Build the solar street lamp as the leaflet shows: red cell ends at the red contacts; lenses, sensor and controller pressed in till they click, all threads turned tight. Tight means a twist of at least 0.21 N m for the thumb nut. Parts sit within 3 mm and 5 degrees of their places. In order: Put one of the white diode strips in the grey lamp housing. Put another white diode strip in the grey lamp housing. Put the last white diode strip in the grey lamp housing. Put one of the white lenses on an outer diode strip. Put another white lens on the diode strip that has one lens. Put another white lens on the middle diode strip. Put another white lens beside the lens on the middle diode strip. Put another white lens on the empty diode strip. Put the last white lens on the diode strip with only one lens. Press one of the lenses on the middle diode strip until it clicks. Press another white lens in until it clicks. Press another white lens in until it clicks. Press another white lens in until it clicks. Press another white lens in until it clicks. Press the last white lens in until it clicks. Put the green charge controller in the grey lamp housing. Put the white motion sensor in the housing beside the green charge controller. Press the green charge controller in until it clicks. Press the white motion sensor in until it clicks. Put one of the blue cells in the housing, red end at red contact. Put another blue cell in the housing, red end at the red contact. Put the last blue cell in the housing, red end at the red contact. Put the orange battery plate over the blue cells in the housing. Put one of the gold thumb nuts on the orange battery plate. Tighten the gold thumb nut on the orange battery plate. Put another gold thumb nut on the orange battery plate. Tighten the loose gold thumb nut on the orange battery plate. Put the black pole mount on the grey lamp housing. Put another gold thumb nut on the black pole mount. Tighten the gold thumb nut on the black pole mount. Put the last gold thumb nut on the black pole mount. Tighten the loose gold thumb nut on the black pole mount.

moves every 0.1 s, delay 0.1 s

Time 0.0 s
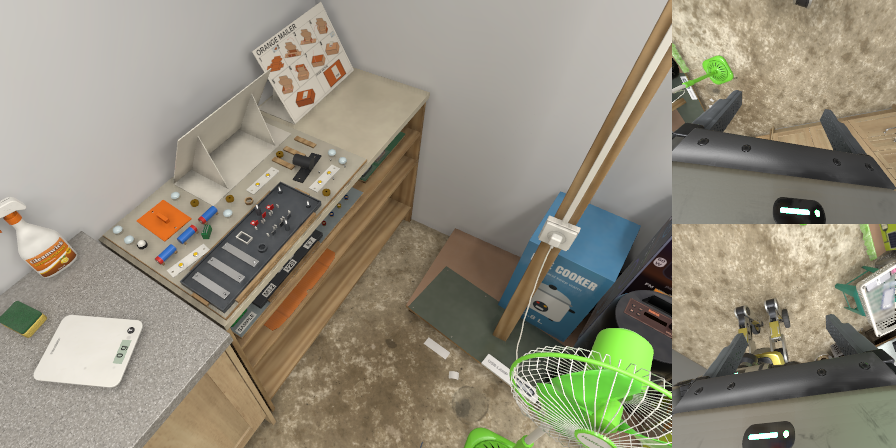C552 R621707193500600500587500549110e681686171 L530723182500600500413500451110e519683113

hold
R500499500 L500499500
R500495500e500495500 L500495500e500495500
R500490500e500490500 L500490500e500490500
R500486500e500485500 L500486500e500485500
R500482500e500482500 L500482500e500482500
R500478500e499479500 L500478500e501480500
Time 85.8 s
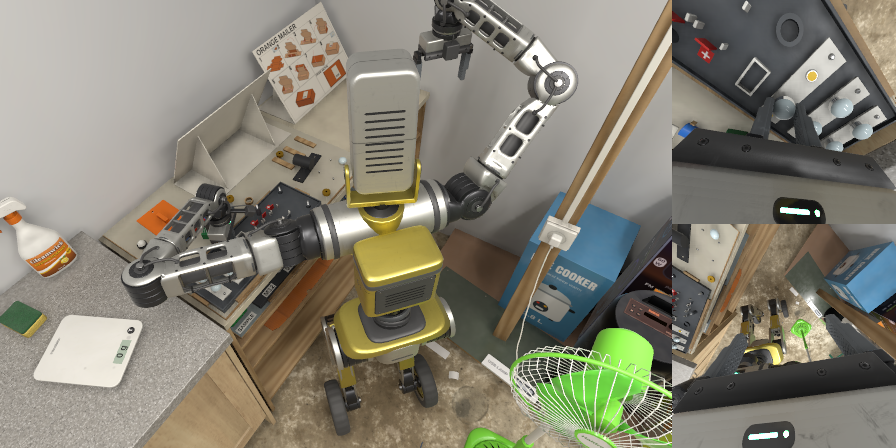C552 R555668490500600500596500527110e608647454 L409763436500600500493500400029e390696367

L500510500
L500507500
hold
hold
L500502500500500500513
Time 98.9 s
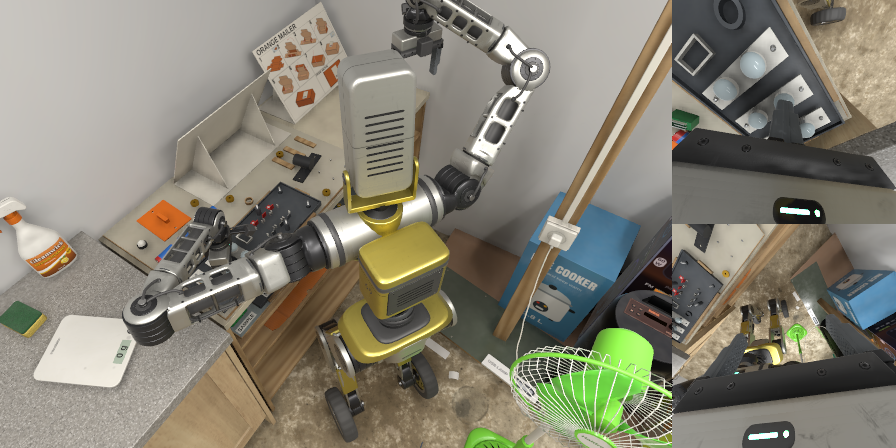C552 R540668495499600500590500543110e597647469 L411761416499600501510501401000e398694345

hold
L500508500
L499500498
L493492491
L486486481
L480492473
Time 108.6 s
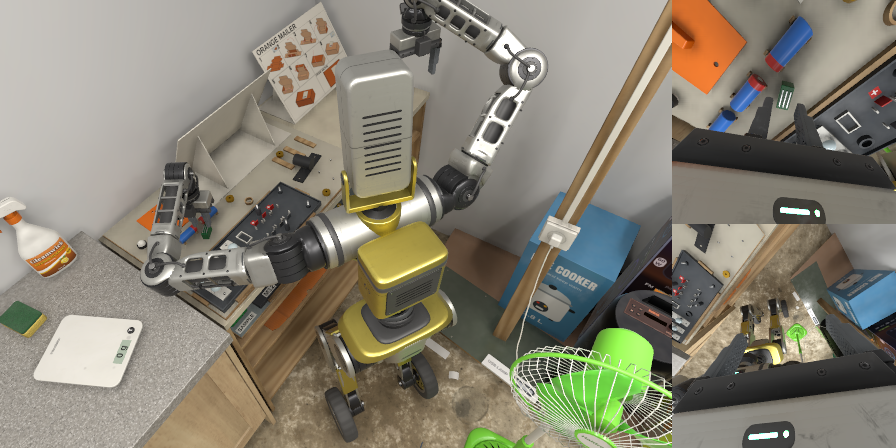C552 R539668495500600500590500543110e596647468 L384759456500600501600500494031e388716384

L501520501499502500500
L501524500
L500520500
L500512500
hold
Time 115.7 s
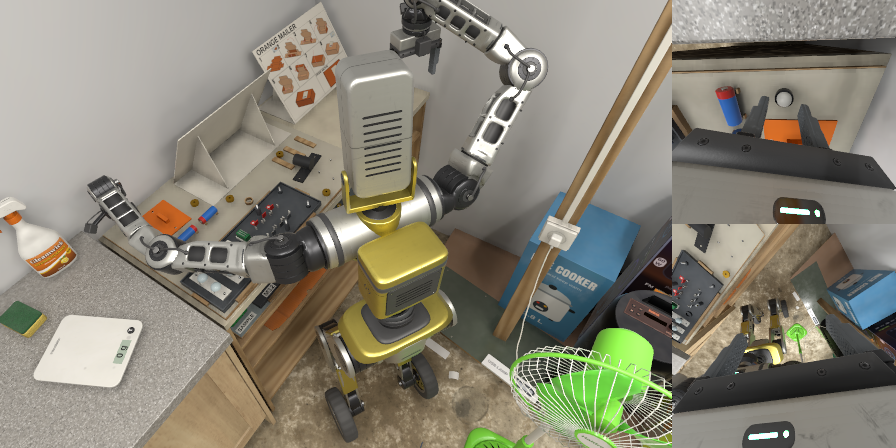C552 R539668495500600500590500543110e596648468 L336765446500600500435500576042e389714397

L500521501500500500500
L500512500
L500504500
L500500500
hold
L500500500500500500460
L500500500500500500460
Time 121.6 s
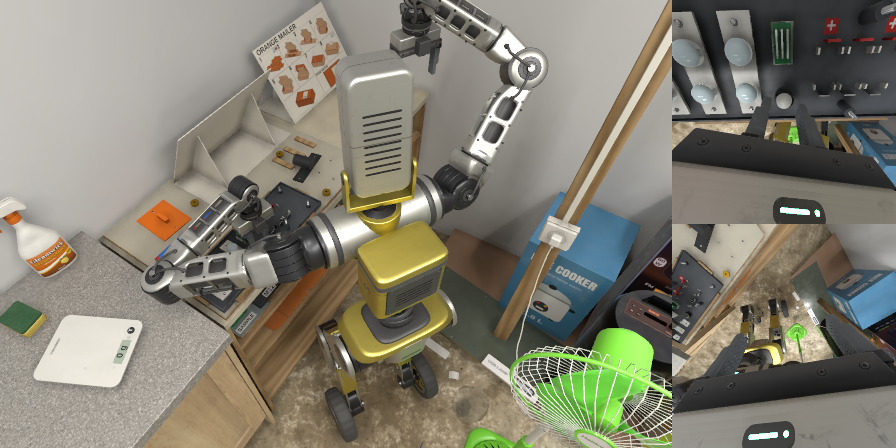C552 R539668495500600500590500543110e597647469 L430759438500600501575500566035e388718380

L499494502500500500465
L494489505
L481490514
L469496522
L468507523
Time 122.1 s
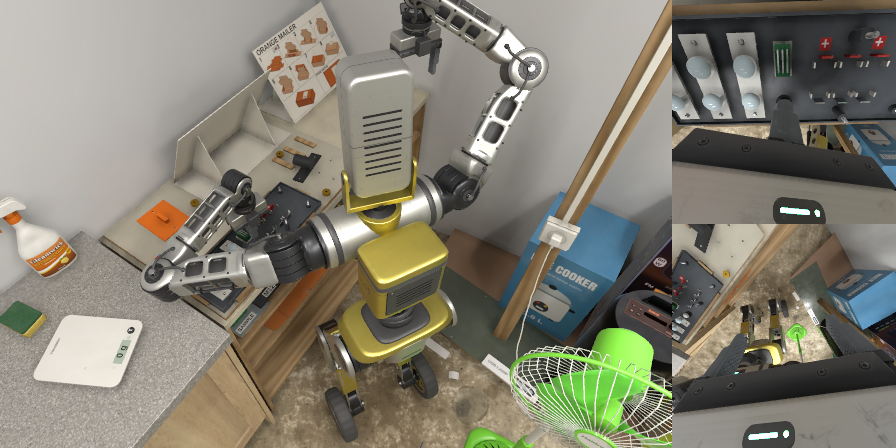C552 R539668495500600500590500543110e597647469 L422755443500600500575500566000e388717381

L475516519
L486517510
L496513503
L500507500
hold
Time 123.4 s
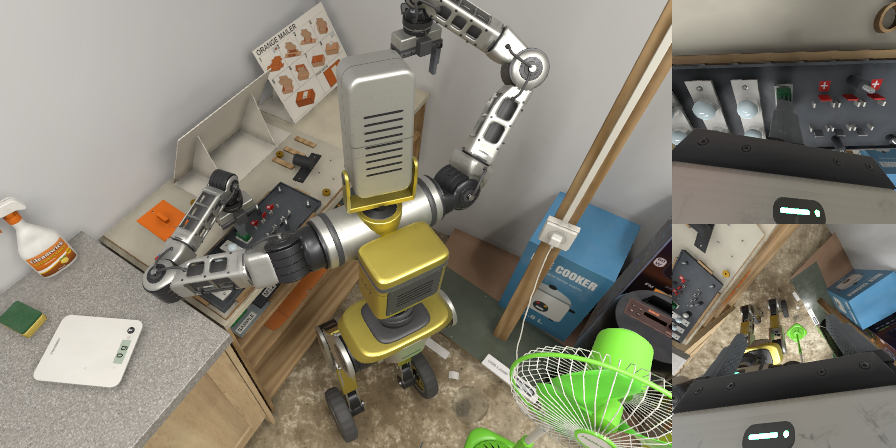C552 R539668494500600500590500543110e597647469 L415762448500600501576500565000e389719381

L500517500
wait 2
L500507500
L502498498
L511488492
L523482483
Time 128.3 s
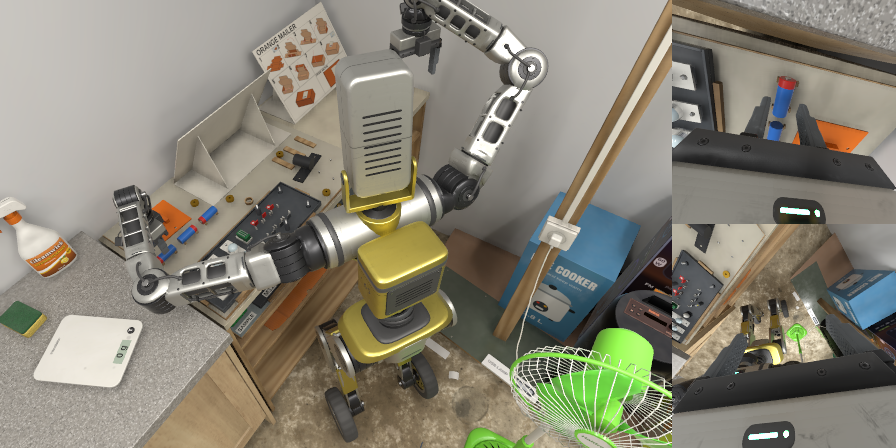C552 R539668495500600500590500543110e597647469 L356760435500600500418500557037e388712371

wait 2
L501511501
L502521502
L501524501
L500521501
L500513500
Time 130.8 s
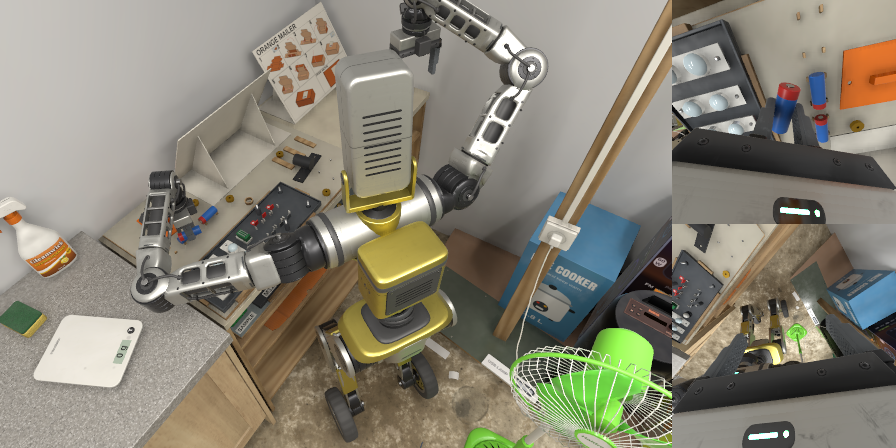C552 R539668495500600500590500543110e597647469 L386753444499600501467499594025e388712374

L564499515500539499500e501511531
L565502515500539499500e503514537
L563505515500537499500e504511539
L556510513500533500500e505508536
L546513511500528500500e507508532
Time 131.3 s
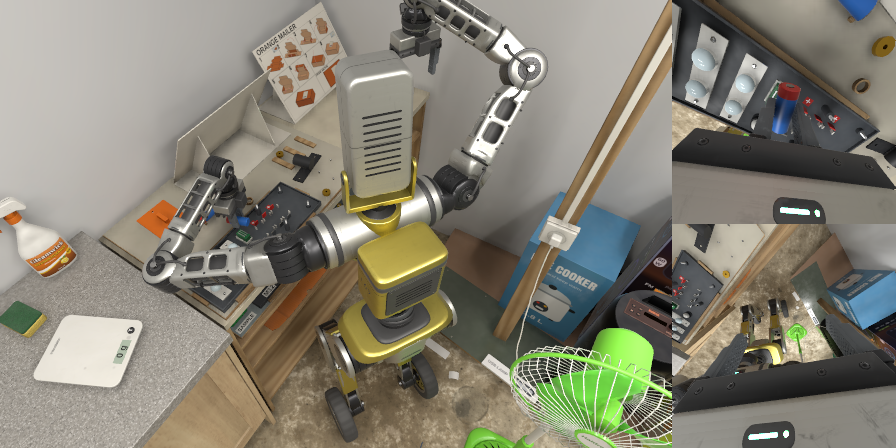C552 R539668495500600500590500543110e596648468 L420753453500600500537500593025e389717393

L529515507500518499500
L512514503500507499500
L502510500
L500505500
L500502500
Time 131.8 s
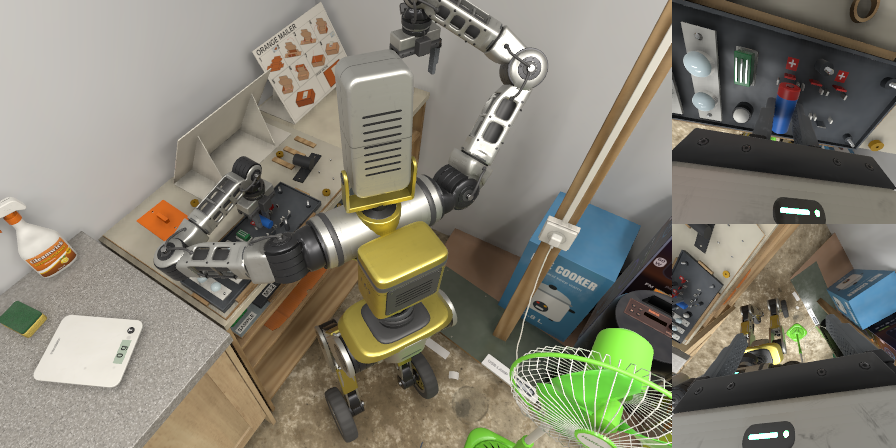C552 R539668495500600500590500543110e597647468 L430760456501600500556499583025e390721397

L500501500
L500501500
hold
hold
hold
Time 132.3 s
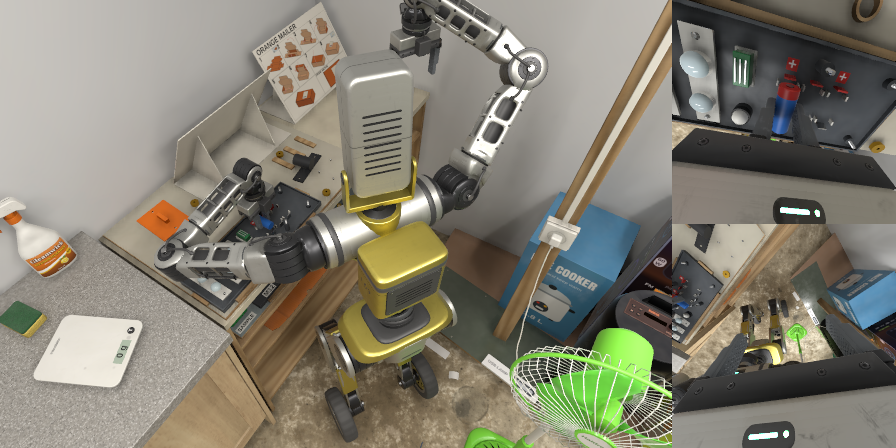C552 R539668495500600500590500543110e597647469 L430761456501600500556499583025e390721397

L500503500500501500500
L500506500
L500511500500501500500
L500515500
L500516500
L500515499
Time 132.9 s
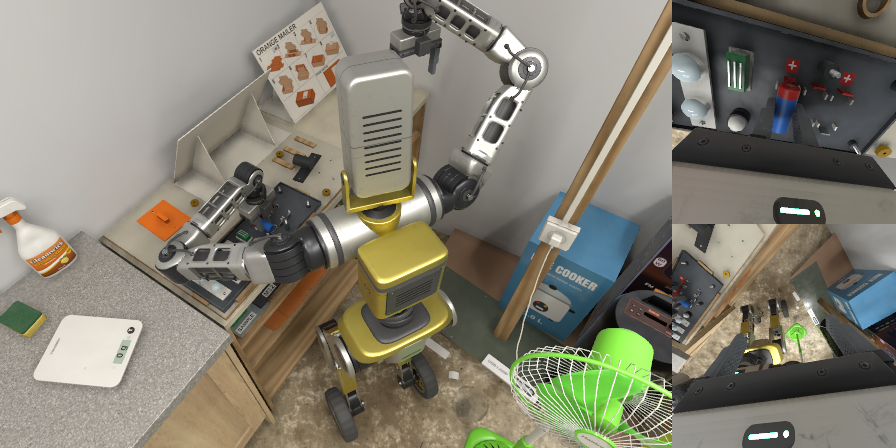C552 R539668495500600500590500543110e597647469 L430766456501600500557499582025e391723396

L500511499
hold
hold
L500504499499500501513
L500501499
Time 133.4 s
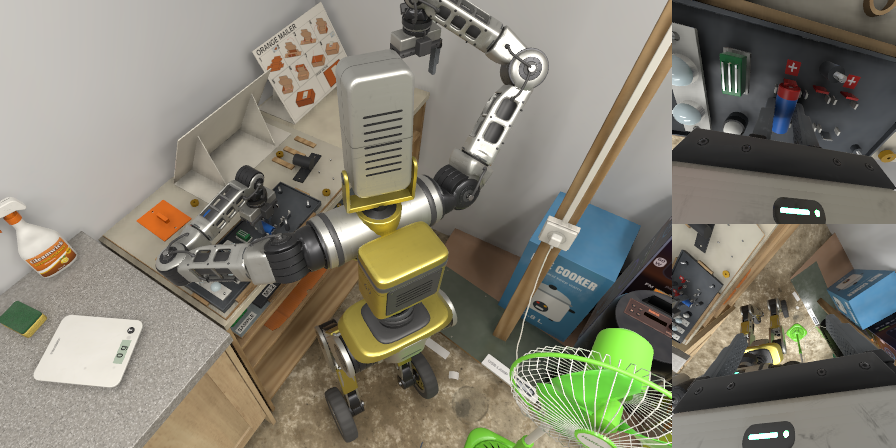C552 R539668495500600500590500543110e597647469 L430768456500600500557500582038e391723396

L500497500
L500494500
L499488501
L495480501500504500500
L478473500500517500500
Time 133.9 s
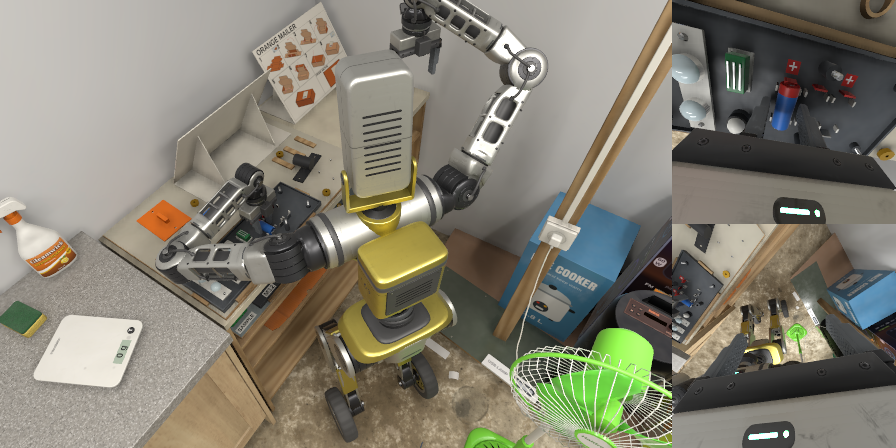C552 R539668495500600500590500543110e597647468 L429763456500600500559500581038e390722397

L458472500500530500500
L446478500500538500500
L442486500500542500500
L441492500500544500500
L441496500501544500500
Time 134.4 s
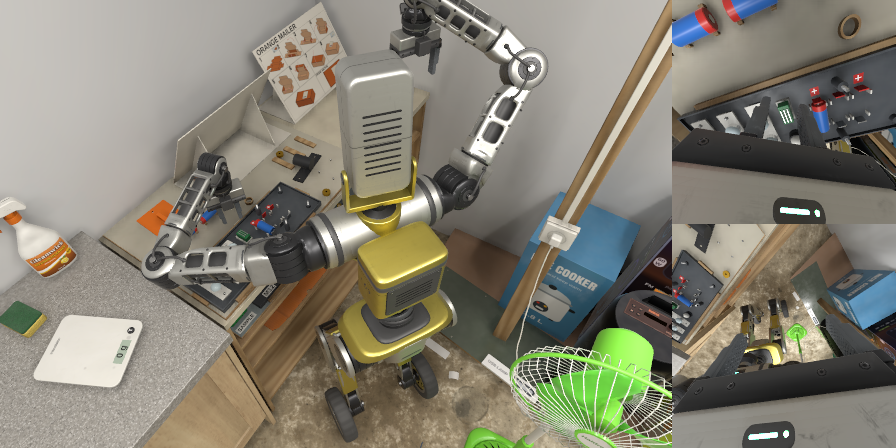C552 R539668495500600500590500543110e597647468 L402753455500600500597500525038e388713386

L441500500501544500500
L441503500500544501500
L446508501500541501500
L454512501501535501500
L471514501501523501500
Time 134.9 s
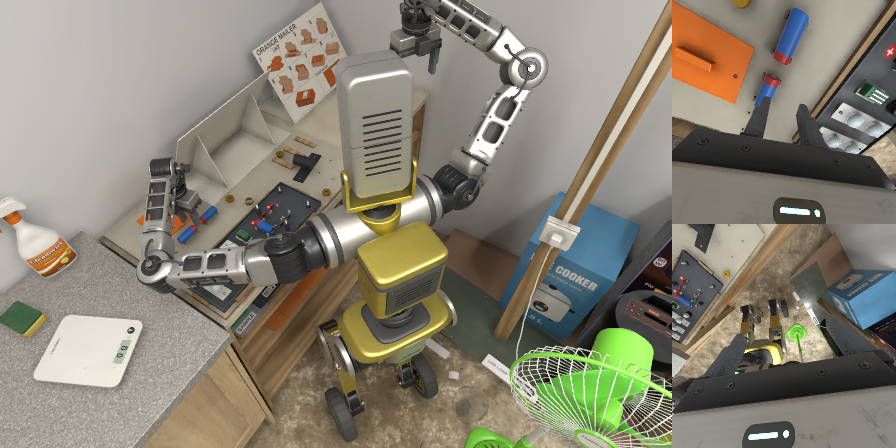C552 R539668495500600500590500543110e597647468 L372755454501600501588499452038e387712384

L487514501500511501500
L497511501
L500507500
hold
L500502500
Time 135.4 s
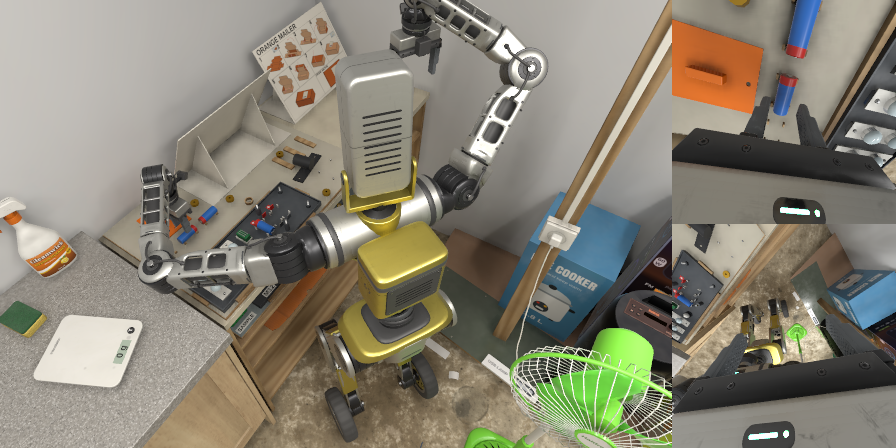C552 R539668495500600500590500543110e597647469 L369760454500600501583500444038e387713384

hold
L500501500500501500500
hold
hold
L501510501
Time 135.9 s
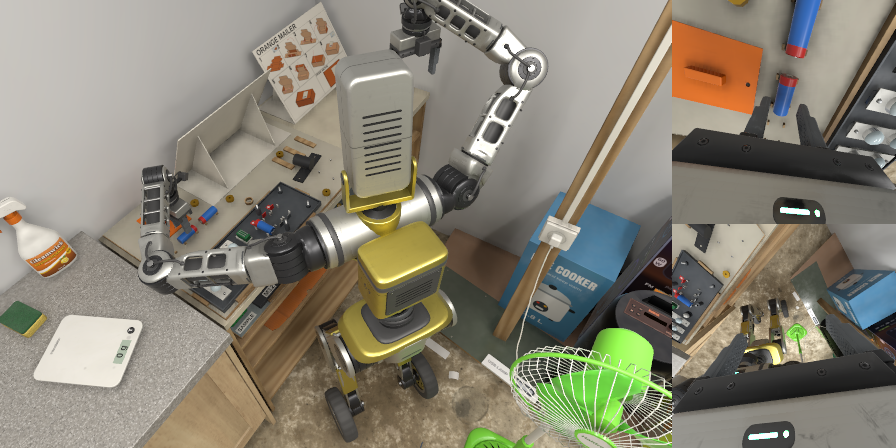C552 R539668495500600500590500543110e597647468 L369760454500600501582500443038e387713384

L502520502499499500500
L502523502
L501520501500500500500
L500512500
hold
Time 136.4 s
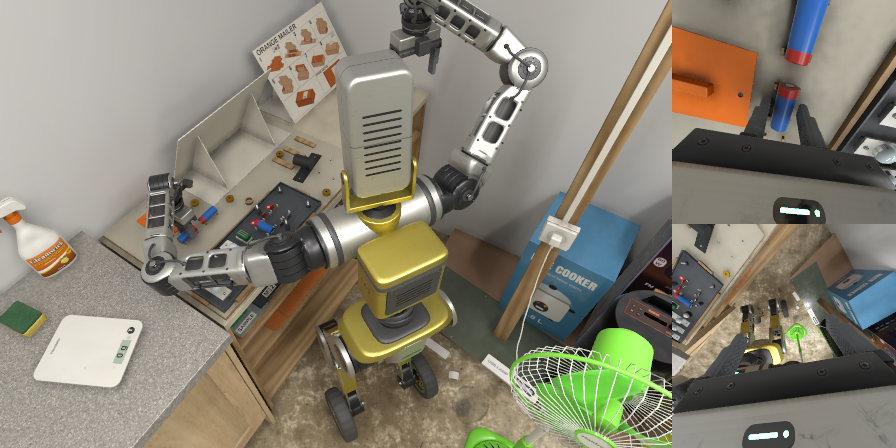C552 R539668495500600500590500543110e597647468 L370770454500600500583500444038e388716385

hold
L500500500
L500500500500500500462
hold
hold
hold
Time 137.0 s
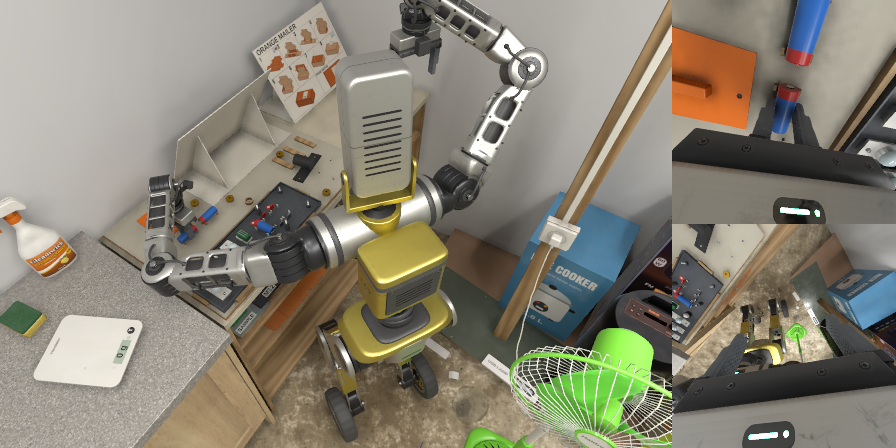C552 R539668495500600500590500543110e597647468 L369770454500600500583500444025e388716385

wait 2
L500489500
L503476500500498500500
L518463502500488500500
L535458504500476500500
L550464506500466500500
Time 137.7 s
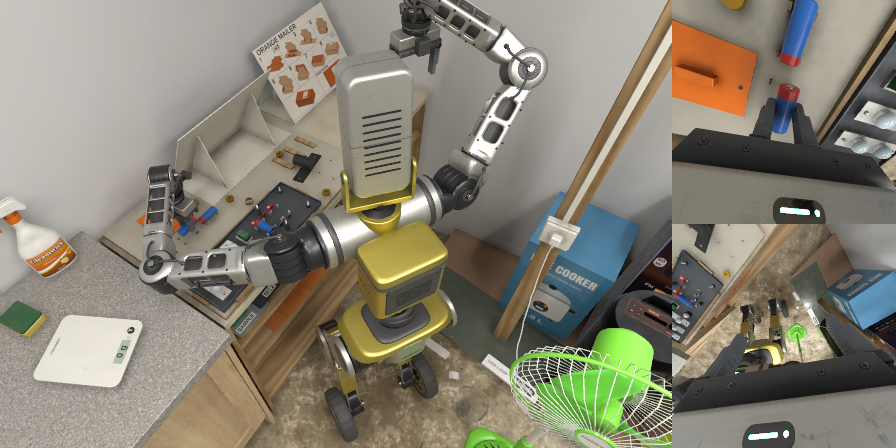C552 R539668495500600500590500543110e597647468 L380754456500600500594500466025e387713385

L559476506500460499500e500495510
L564486507500457499500e501499514
L564492507500455499500
L564498507500455499500
L564503507500456499500
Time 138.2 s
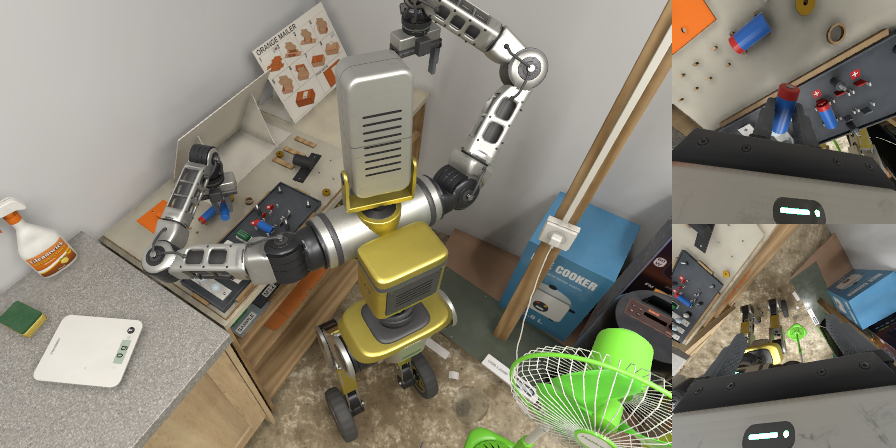C552 R539668495500600500590500543110e596647469 L414749461500600501590500544025e388714394

L562511507499457499500e509505533
L558519506499460499500e509498531
L541521504500471500500e506499520
L521520502500485500500
L507516501500494499500
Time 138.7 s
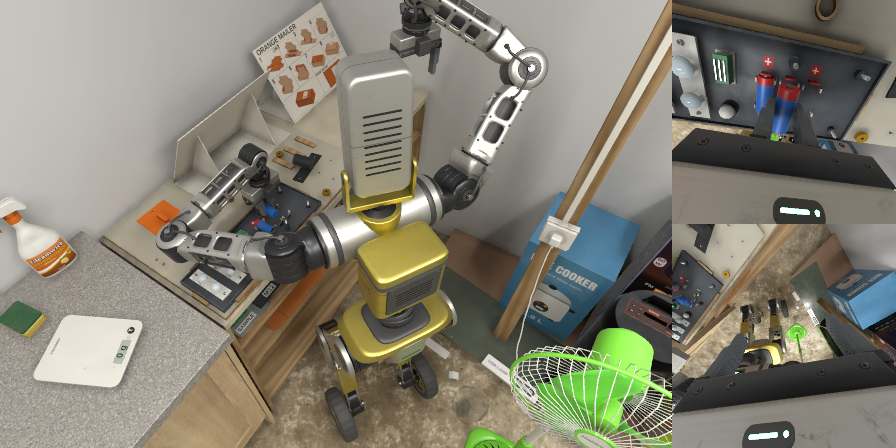C552 R539668495500600500590500543110e597647468 L435757464500600500558500582025e392716408

L501510501
L499504500
L499502500
hold
hold
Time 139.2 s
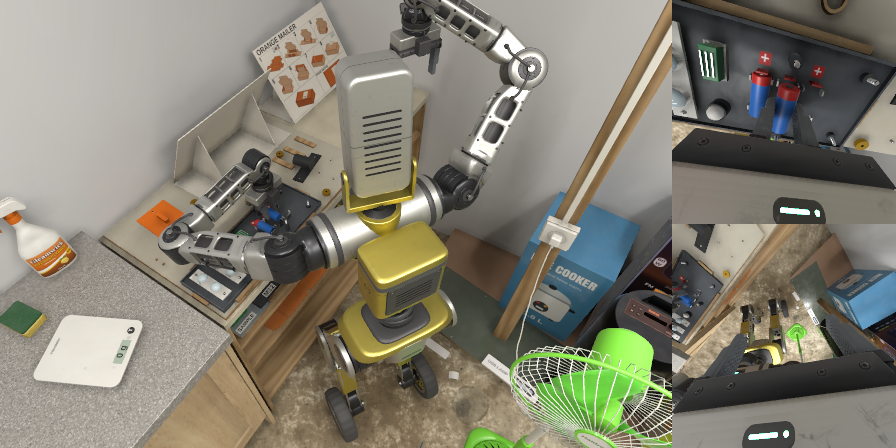C552 R539668495500600500590500543110e597647468 L435760464500600500556500583025e392717407

hold
L501503500
L501506500
L501511500500500501500
L500515500
L500516500
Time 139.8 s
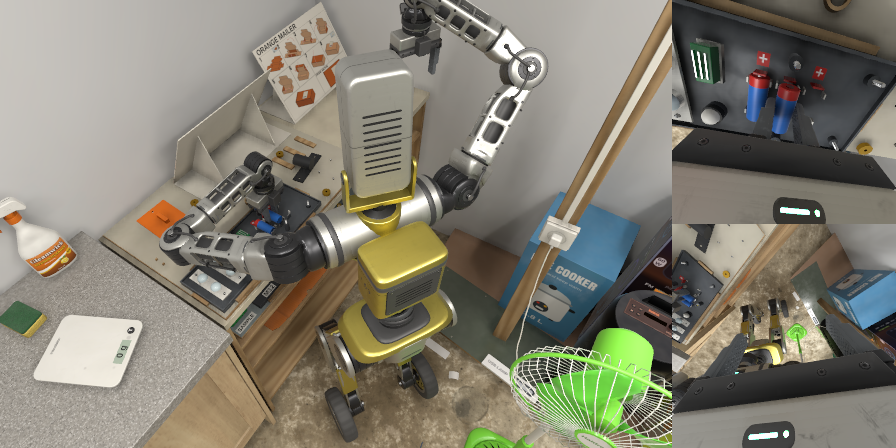C552 R539668495500600500590500543110e597647469 L435765464499600500556500583025e392719407

L500515500
L500512500
hold
hold
L500504499500500499510
L500501499500500499505
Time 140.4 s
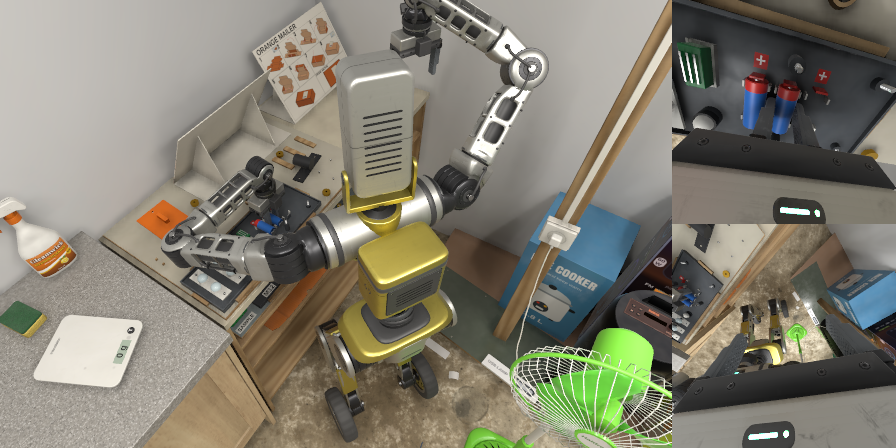C552 R539668495500600500590500543110e597647468 L435767464499600501556500583025e392720407

L500499500
L500496499
L500488500
L497479500500498500500
L487473503500489500500
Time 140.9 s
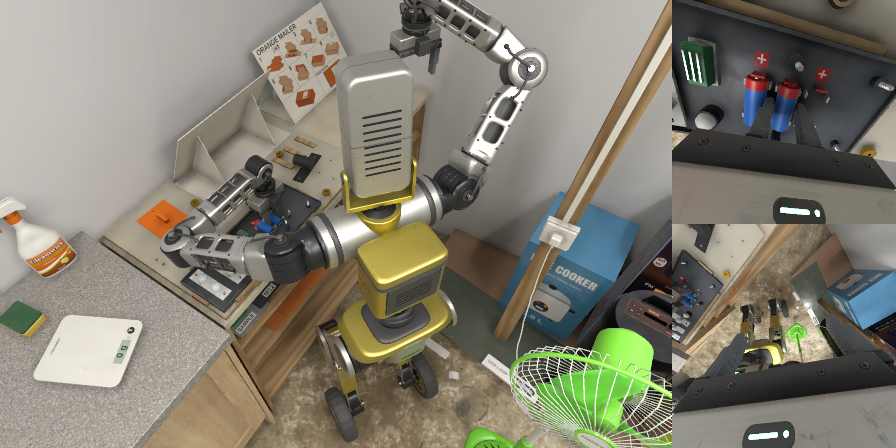C552 R539668495500600500590500543110e597647468 L435764464500600501556499583030e392718407

L474472505500478500500
L460479508500467500500
L451487510499459500500
L447494511499455500500
L446497511500455500500
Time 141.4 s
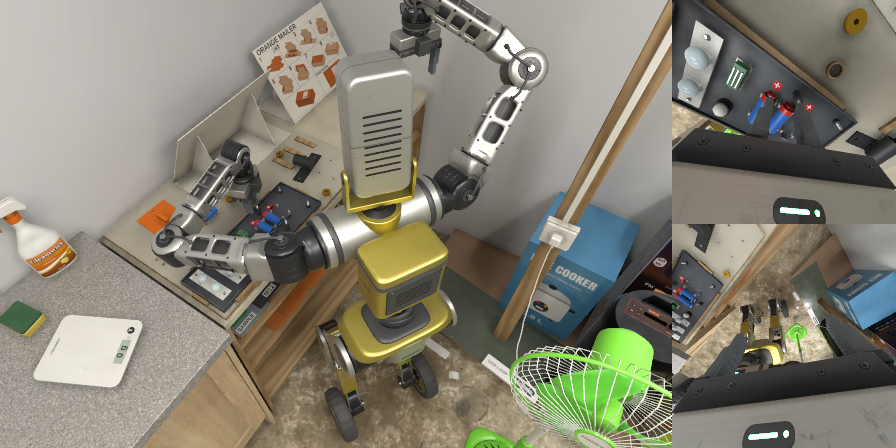C552 R539668495500600500590500543110e597647468 L416753467500600500504500600030e390713401

L446500510501455500500
L447503510501455500500
L450507510500458500500
L456510509500463501500
L471513507500475501500
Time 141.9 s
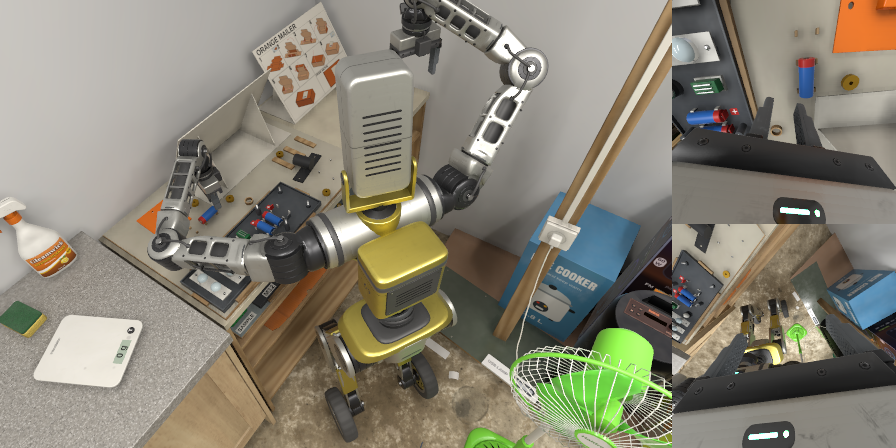C552 R539668495500600500590500543110e597647468 L388754471501600500429500571030e389713401

L485515504500487500500
L495512502500495500500
L499507501
L500503500
L501502500e499497499
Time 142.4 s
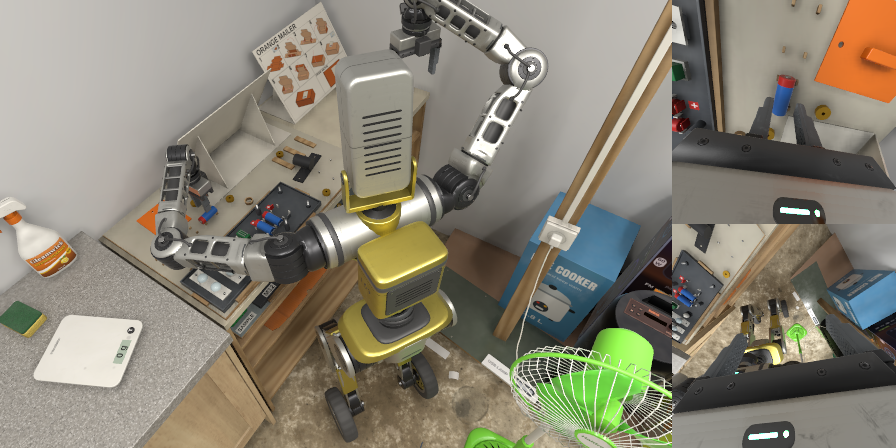C552 R539668495500600500590500543110e597647469 L381760473501600500417500556030e390714401

hold
L500500500
hold
hold
hold
L500500500500500500508
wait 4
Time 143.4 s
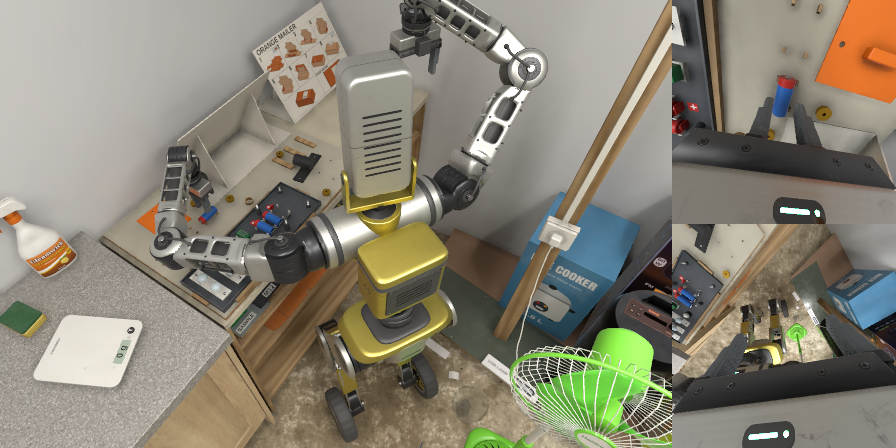C552 R539668495500600500590500543110e596648468 L382760473500600500417500556036e390714401

hold
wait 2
L500505500
L500515500500499501500
L501523500
L501523500
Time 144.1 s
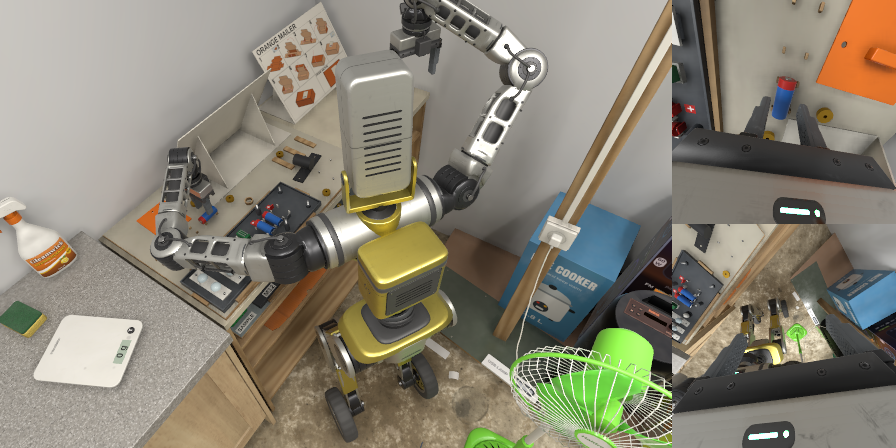C552 R539668495500600500590500543110e596648468 L382764473500600500417500556038e390716401

L500517500
L500508500
hold
hold
L500499500500500500462
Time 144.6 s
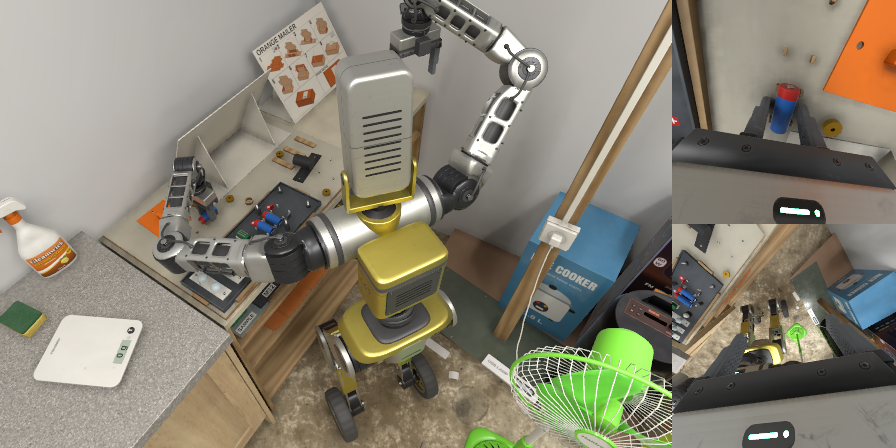C552 R539668495500600500590500543110e596648468 L382770473500600500417499556038e390717401

hold
hold
L500500500
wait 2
L500489500
L503477500500502500500
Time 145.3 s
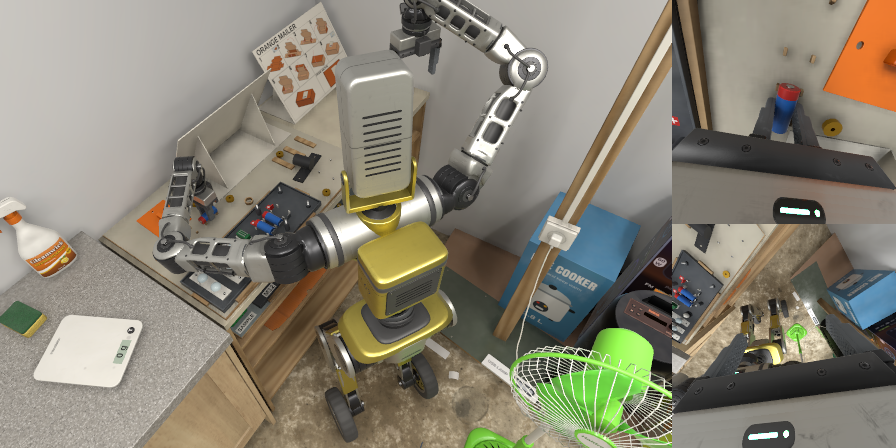C552 R539668495500600500590500543110e596648468 L382769473500600500417500556025e390717401

L517464499500513500500
L533458498500525500500
L546464498500536500500
L555476497500542500500
L559487497500545500500
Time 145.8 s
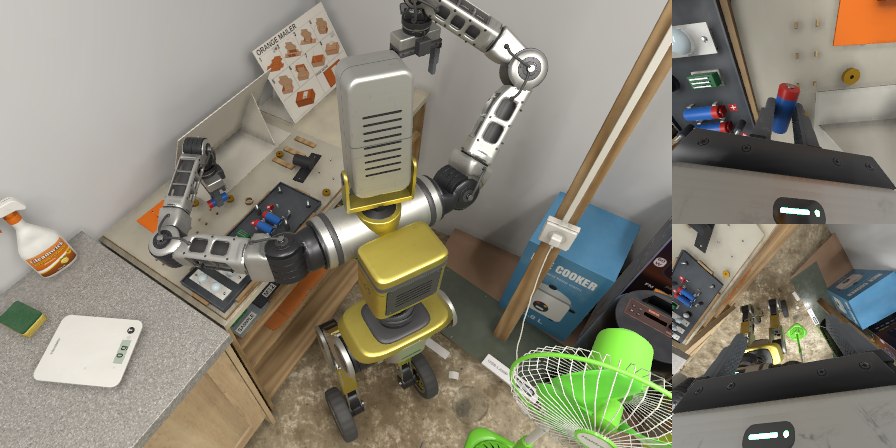C552 R539668495500600500590500543110e596648468 L404750472499600501462499592025e390712402

L559493497499546500500
L559499497499546499500
L558505497500544499500e507495519
L555513497500541499500e509496521
L548518497500537500500e510504520
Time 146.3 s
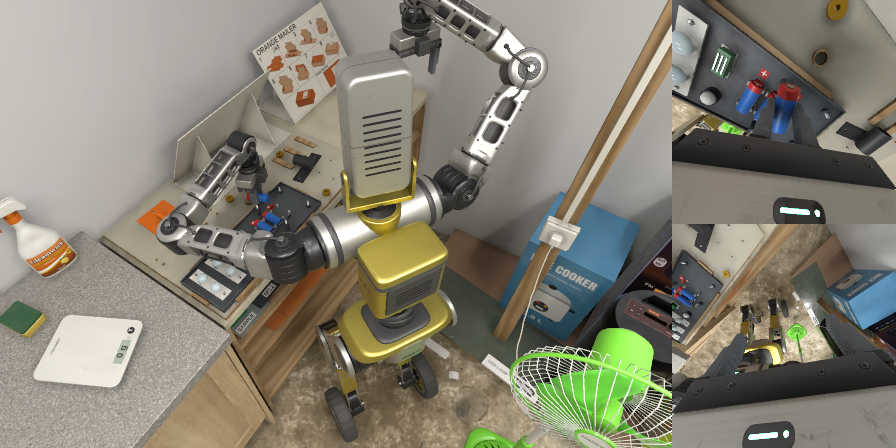C552 R539668495500600500590500543110e597647469 L435753472500600501542499591025e393711413

L531521498500524500500e508510513
L513519500500511499500e504507505
L503513500e501505500
L500507500
L500503500
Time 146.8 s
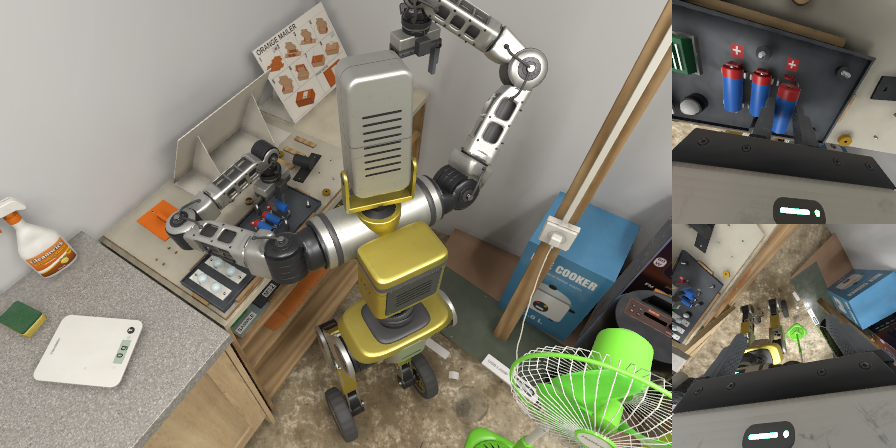C552 R539668495500600500590500543110e596648468 L441760472501600501556499583025e395715416

hold
L500500500
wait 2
L500503500
L501507500500500501500
L501511500
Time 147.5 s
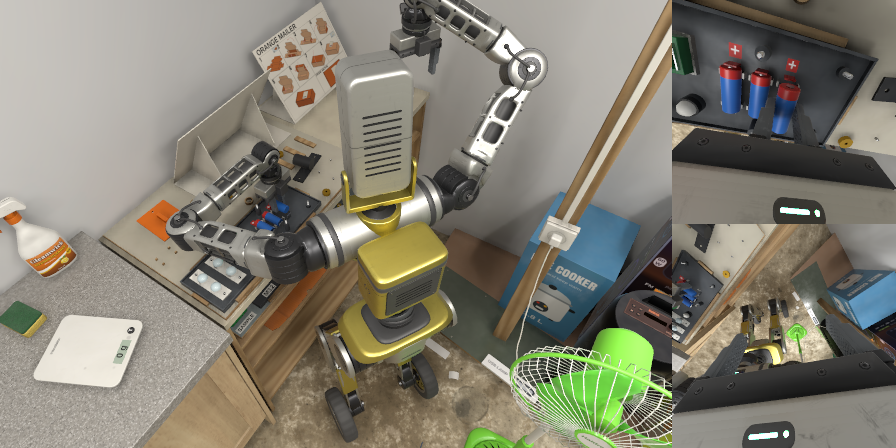C552 R539668495500600500590500543110e596648468 L441762472500600501556499583025e395715416

L501514500
L500516500
L500516500
L500513499
hold
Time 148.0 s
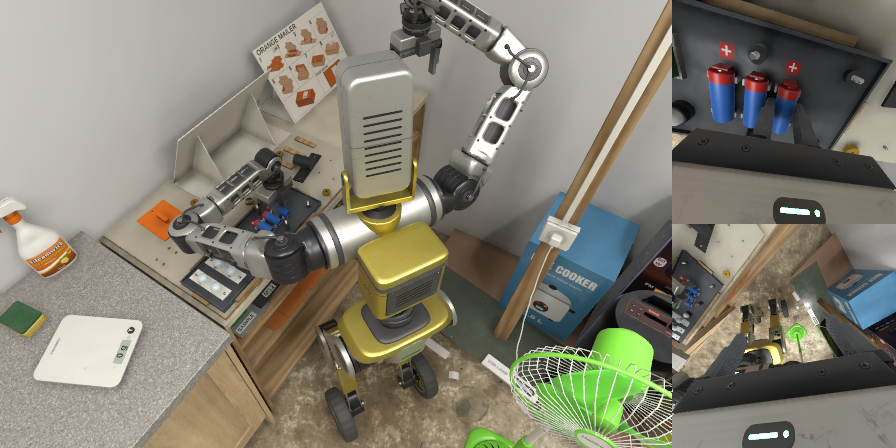C552 R539668495500600500590500543110e596648468 L441767472500600501556499583025e396718416

hold
L500504500499500500510
L500501500499500500505
L499498499
L499494499
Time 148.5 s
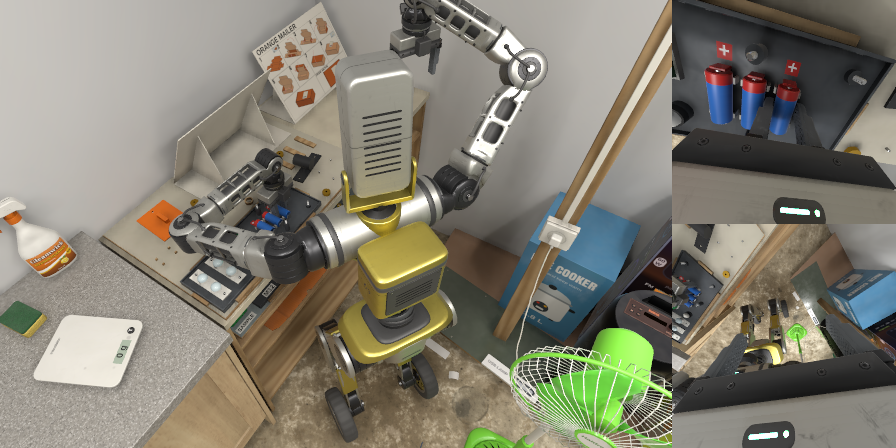C552 R539668495500600500590500543110e596648468 L441767472500600500556500583030e396718416

L500487500
L498480501
L486474501
L470473501501501501500
L452479501502501502500
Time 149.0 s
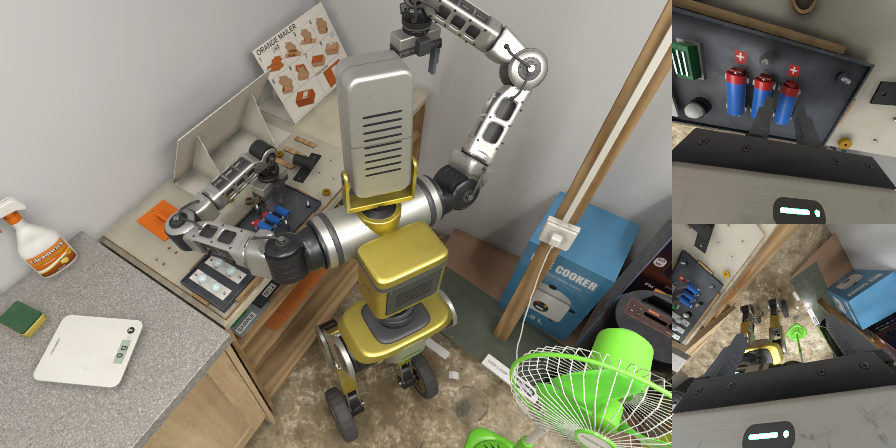C552 R539668495500600500590500543110e596648468 L435756472499600501556500583030e394713413

L438486502503501503500
L432491503503501504500
L431494503503501504500
L431497503502501504500
L430498502502501504500
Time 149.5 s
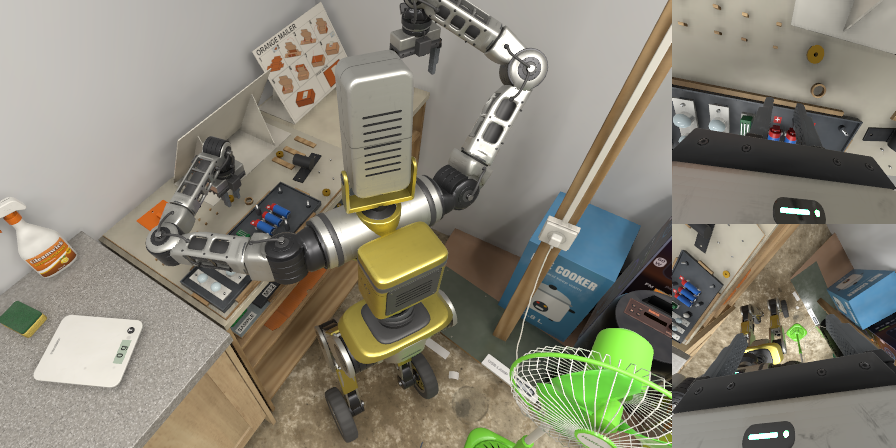C552 R539668495500600500590500543110e596648468 L395751472493600506558500581030e388709399

L431500503503501504500
L431502503503501504500
L431505503503501504500
L432507503503501504500
L437510503503501504500
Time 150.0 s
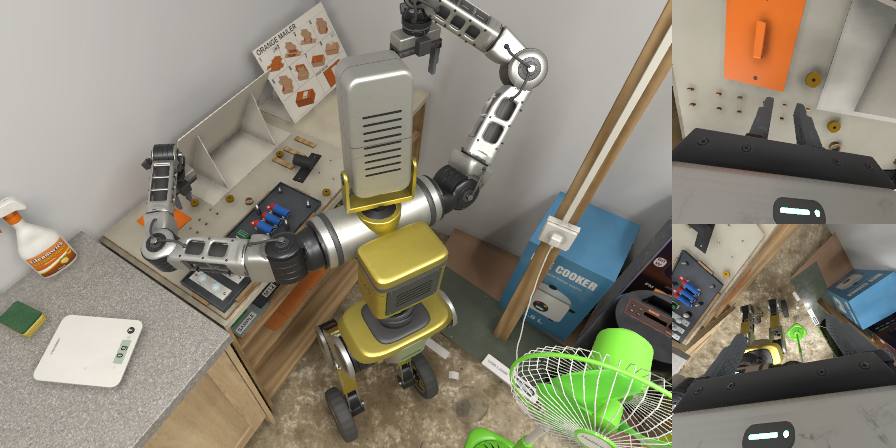C552 R539668495500600500590500543110e596648468 L361753471487599510559499581030e388708397

L446513504503501504500
L464515503
L483515502
L495512502
L500508502
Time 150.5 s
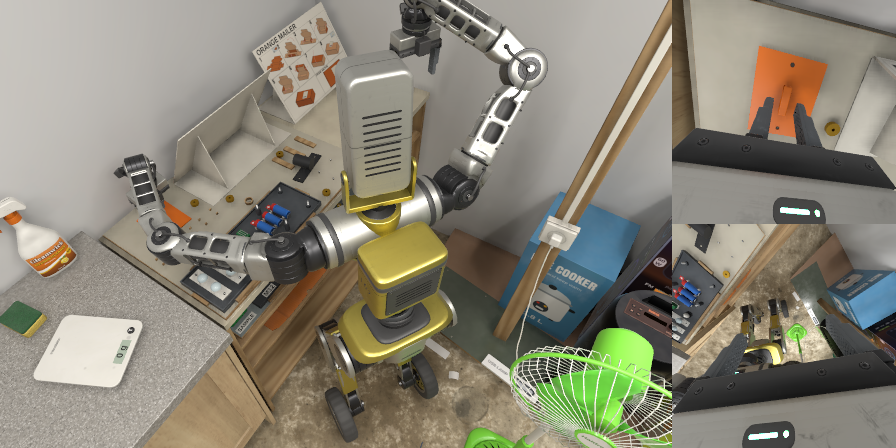C552 R539668495500600500590500543110e596648468 L344760471484598513560499580030e389710402

hold
L501501500
L500501500
L500501500
hold
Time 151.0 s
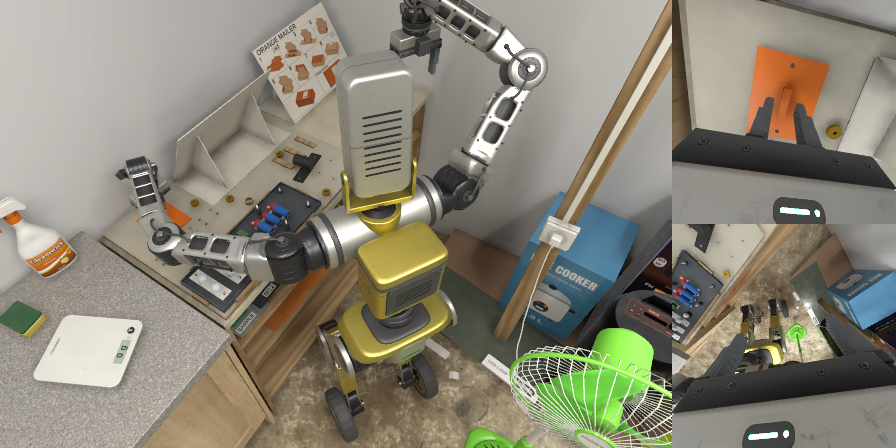C552 R539668495500600500590500543110e596648468 L345761472484598513560500580030e389710402

hold
hold
L501509501500500500496
L502517502500501501500
L502521502
L501518501
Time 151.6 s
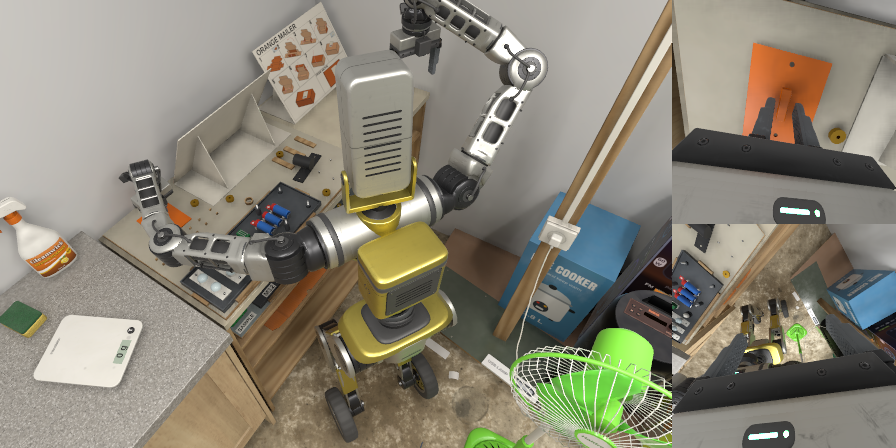C552 R539668495500600500590500543110e596648468 L345767472483598513561500579026e390713402

L500511500
hold
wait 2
L500500500500500500474
hold
hold
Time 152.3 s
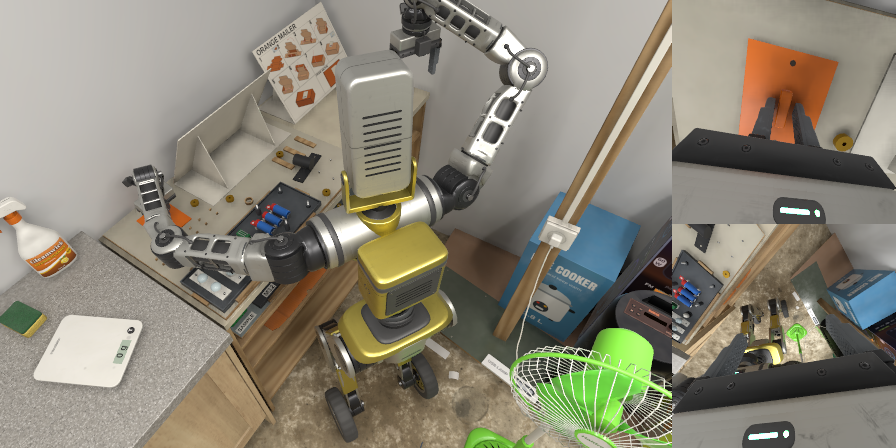C552 R539668495500600500590500543110e596648468 L345770472483598513561500580013e390714402

hold
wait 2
L501490500
L504479499
L517466497e495486487
L533459495500499500500e493483483
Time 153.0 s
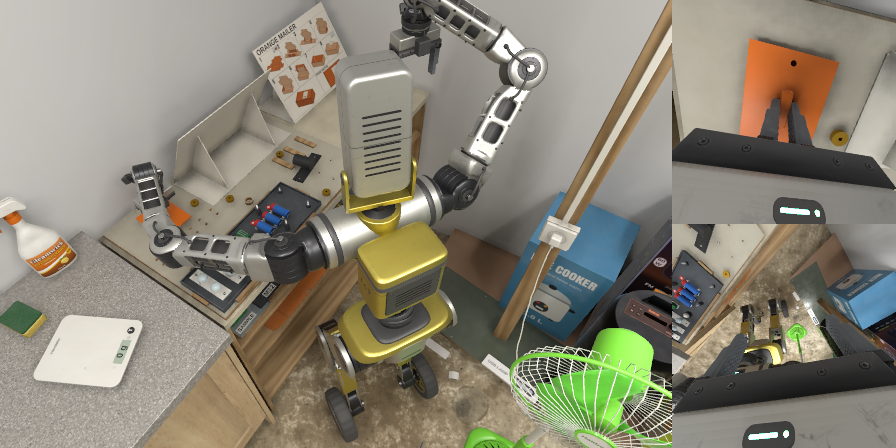C552 R539668495500600500590500543110e597647468 L348761472483598513561500580013e389710400

L547462494
L557471493500499499500
L562479492500499499500
L564484491
L565488491499499499500
